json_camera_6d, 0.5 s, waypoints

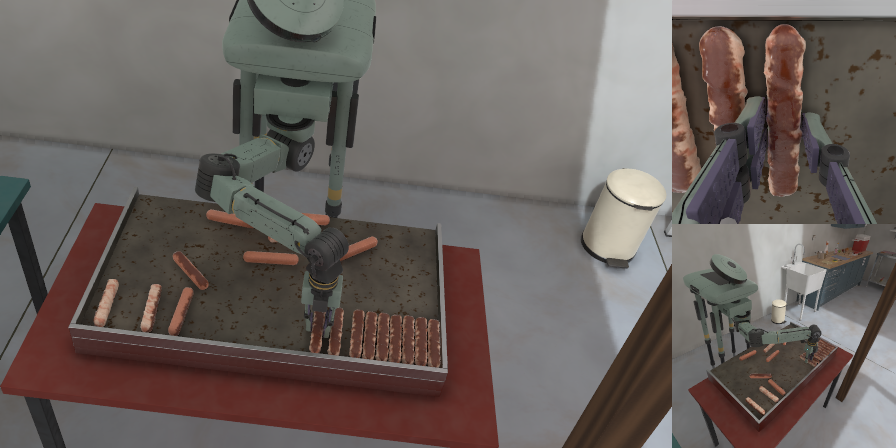R -41 230 1596, -9 73 68, -99 -12 0, 28. Base. Camera 1284, 9 -73 -68
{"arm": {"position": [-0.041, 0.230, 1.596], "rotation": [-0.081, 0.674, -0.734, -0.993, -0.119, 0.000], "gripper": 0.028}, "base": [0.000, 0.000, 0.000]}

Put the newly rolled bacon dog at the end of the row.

{"arm": {"position": [-0.026, 0.238, 1.602], "rotation": [-0.080, 0.676, -0.733, -0.993, -0.118, 0.000], "gripper": 0.040}, "base": [0.000, 0.000, 0.000]}
